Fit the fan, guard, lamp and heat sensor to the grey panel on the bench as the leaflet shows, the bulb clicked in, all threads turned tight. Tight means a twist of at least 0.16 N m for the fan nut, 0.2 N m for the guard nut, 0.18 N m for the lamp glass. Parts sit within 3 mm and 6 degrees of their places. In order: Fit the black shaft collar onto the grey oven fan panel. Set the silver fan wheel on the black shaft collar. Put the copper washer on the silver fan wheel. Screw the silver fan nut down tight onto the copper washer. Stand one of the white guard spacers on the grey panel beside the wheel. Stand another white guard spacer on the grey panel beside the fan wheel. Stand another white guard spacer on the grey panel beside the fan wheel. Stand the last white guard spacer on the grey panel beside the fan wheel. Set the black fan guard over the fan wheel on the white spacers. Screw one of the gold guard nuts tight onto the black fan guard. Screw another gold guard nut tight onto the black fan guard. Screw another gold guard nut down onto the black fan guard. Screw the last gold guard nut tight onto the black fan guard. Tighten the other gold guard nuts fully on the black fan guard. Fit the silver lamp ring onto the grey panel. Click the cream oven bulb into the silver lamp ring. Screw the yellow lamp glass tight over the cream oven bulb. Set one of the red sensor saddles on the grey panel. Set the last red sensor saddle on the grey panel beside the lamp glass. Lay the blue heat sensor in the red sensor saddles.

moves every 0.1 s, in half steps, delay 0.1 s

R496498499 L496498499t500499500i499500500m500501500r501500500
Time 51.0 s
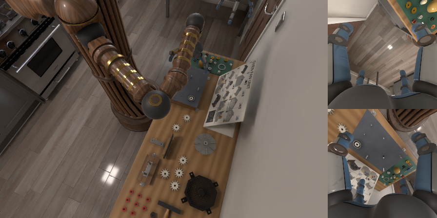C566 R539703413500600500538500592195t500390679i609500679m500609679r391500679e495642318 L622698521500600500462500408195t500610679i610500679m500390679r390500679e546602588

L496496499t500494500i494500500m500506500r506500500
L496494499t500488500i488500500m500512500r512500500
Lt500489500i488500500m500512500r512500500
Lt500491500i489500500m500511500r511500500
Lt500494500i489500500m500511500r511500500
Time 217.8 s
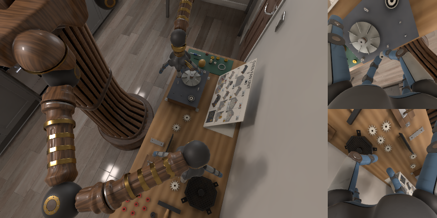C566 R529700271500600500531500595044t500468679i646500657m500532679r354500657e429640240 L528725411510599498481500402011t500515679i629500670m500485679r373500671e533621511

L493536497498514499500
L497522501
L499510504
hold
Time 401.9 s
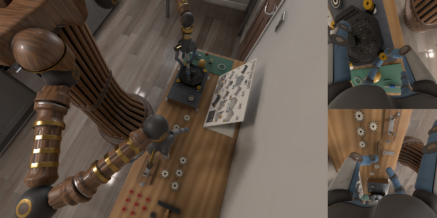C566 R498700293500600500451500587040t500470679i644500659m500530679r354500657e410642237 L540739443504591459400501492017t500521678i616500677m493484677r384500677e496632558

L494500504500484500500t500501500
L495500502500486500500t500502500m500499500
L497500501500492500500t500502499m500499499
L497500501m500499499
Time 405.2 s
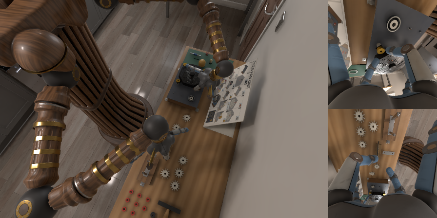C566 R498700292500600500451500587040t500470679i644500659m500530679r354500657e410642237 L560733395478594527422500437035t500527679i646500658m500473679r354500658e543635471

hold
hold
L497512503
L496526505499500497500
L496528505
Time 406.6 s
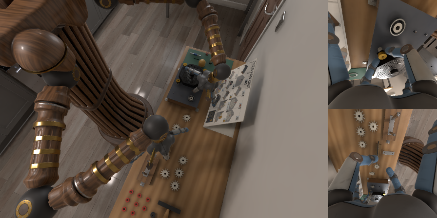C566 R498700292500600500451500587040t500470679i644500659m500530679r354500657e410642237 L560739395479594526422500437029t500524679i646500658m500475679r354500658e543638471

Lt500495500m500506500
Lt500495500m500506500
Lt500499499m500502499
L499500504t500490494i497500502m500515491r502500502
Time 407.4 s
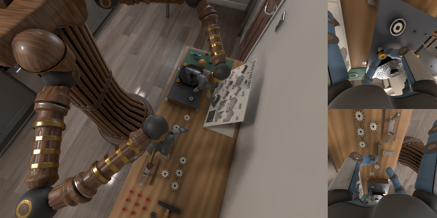C566 R498700292500600500451500587040t500470679i644500659m500530679r354500657e410642237 L560739396479594526422500437018t500519678i641500662m500482678r358500662e543638471

L498498499507522505500i492500506r508500506
L498498499505526504500i492500505r508500505
L497496501502526501500i492500505r508500505
L497496501501528498500t500476485i492500505
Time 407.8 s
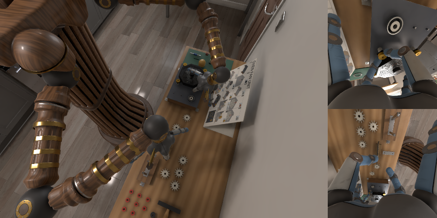C566 R498700292500600500451500587040t500470679i644500659m500530679r354500657e410642237 L560739395480593532414500449017t500518678i631500669m498482678r368500669e543638467

L497496503501528498500i492500505m504534475r507500504
L497496503500528500500i491500505m506535475r507500504
L497496503500528500500
L499496504498526499500
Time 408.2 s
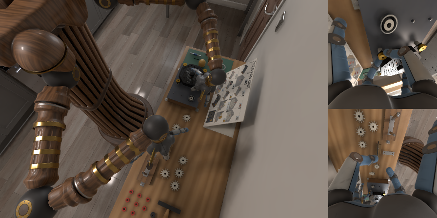C566 R498700292500600500451500587040t500470679i644500659m500530679r354500657e410642237 L560740395488593535405500468017t500518677i622500674m495481678r377500674e543637465

L499494504494528498500i496500501m510536474r502500501
L498494506491528497500
L497494507488526498500t499478486i498500501m513536473
L499494508492516499500
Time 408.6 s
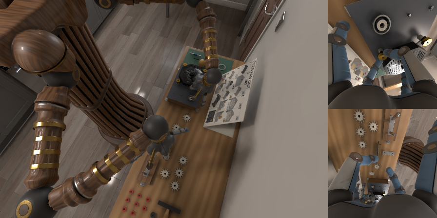C566 R498700292500600500451500587040t500470679i644500659m500530679r354500657e410642237 L559740395496595532401500489016t500517677i615500677m491481679r380500676e543634469

Lt499479487m516536474r501500500
Lt499479487
L500496504501502498500t498479487m517536473r502500500
Lt498479487m518536473r503500501
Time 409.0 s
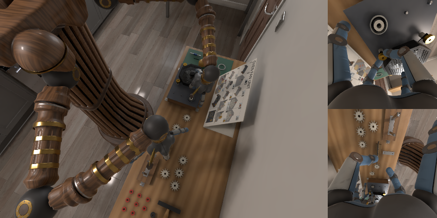C566 R498700292500600500451500587040t500470679i644500659m500530679r354500657e410642237 L559740395498595530400500493016t500517677i616500677m491481679r382500676e543634470

L499498504500500500500t498479487
Lt498479487m519537473
Lt497480487
Lt497480487m520537472
L499498502500500500500t497480487
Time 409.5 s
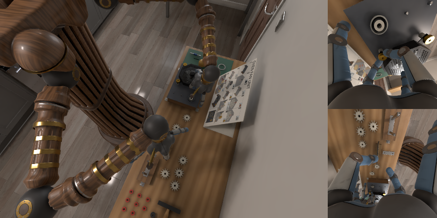C566 R498700292500600500451500587040t500470679i644500659m500530679r354500657e410642237 L559740395497595530400499492016t500517677i616500677m491481679r384500677e543634470

Lt497480487m521537472
L497498503t496480487
Lt496480487m521537471
Lt497481488m520537472
L499498502503502499500t498491495m510520489
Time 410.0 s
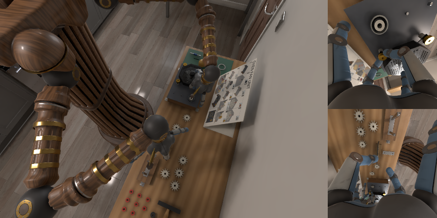C566 R498700292500600500451500587040t500470679i644500659m500530679r354500657e410642237 L559740395497595530400499491016t500517677i616500677m492481679r384500677e543635470

L500496504505496498500t500501500m500500501
L502496505509490499500m500499500
L503498503508488501500t500501500m500498500
L501498503506490500500t500501499m500498499
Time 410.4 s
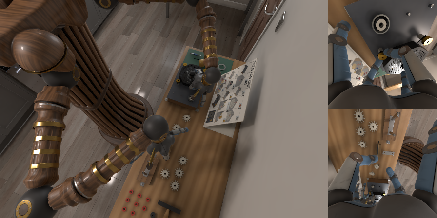C566 R498700292500600500451500587040t500470679i644500659m500530679r354500657e410642237 L560739395495594534401500486021t500519678i616500677m492479680r384500677e543635467

Lt500502499m501497499
Lt500502499m500497500
L499498504t500502499
Lt500501499m500499500
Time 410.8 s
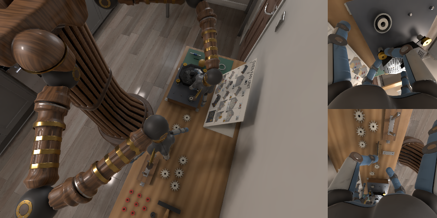C566 R498700293500600500451500587040t500470679i644500659m500530679r354500657e410642237 L560739395494593536402501482026t500522677i616500677m492476679r384500677e543635465

L497484503t500504501i514500493m504496500r486500493
L495460502500498500500t500505502i519500489m506496500r480500489
L494452504496488500500t500504502i523500486m506497500r477500486
L491462507490472498500i515500489m504498500r485500489
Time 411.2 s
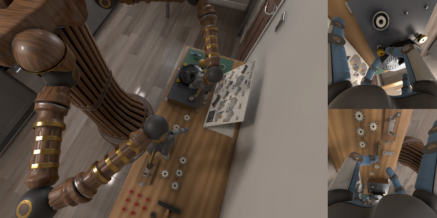C566 R498700292500600500451500587040t500470679i644500659m500530679r354500657e410642237 L560734395494593535402501481034t500526678i629500670m496473679r369500670e543632466

L487474512486462497500i512500491r489500491
L484478513485460494500i506500495
L480480514485460494500i505500496m501500500r495500496
L476484512486458493500i504500496
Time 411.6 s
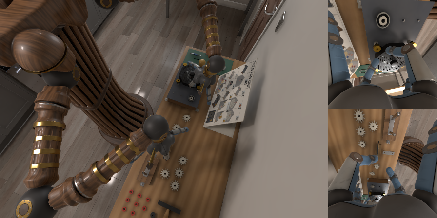C566 R498700293500600500451500587040t500470679i644500659m500530679r354500657e410642237 L556728397489597521413501451036t500527679i644500660m499472679r355500659e542629480

L474490514486458493500r499500499
L471494515486460491500
L471496515487460489500
L471496515489458489500r497500497
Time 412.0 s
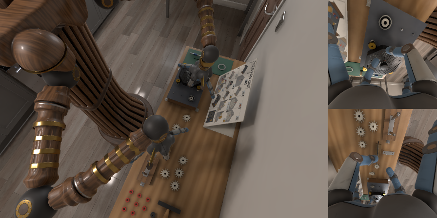C566 R498700292500600500451500587040t500470679i644500659m500530679r354500657e410642237 L550727399492599508433501426036t500527679i645500658m500472679r357500660e540628492

L473498515489458489500
L473498515492460488500
L471498515492460486500
L470498512492458486500
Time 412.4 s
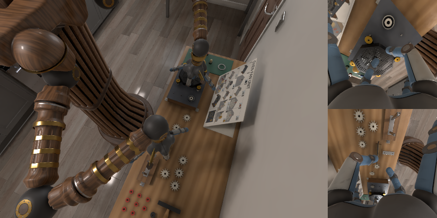C566 R498700292500600500451500587040t500470679i644500659m500530679r354500657e410642237 L545726401501600500459500409036t500527679i646500658m500472679r357500660e537626501

L469500514495458485500e494504521
L469500514497460486500
L470500512497460484500
L472500513497458484500
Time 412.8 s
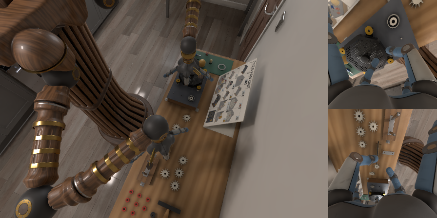C566 R498700292500600500451500587040t500470679i644500659m500530679r354500657e410642237 L540726403511599498486500401036t500527679i646500658m500472679r357500660e536626504

L470500512499458485500
L470498512501460485500
L470498512504460484500
L472500511504458484500
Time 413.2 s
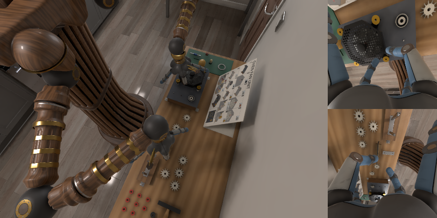C566 R498700292500600500451500587040t500470679i644500659m500530679r354500657e410642237 L533726406524597505521500402036t500527679i646500658m500472679r357500660e538626500

L472502511506458485500
L472506513507460486500
L475510510507462486500
L481514506509466488500
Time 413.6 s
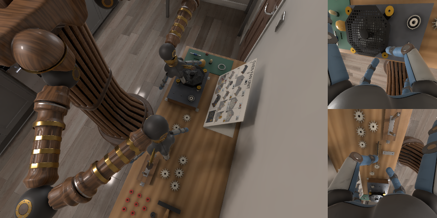C566 R498700292500600500451500587040t500470679i644500659m500530679r354500657e410642237 L528727408531593517550499413036t500527679i646500658m500472679r357500660e541630489

L485520505507474492500
L490526505504484495500
L494522504501492498500
hold
